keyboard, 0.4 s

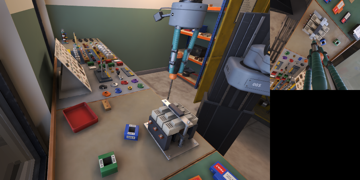R 155 187 452, -2 100 -2, 30 -1 -95, 31. Base. Camera 1345, 2 54 84, 100 -4 0

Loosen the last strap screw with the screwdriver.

> a4 f8 w16 e18 x11
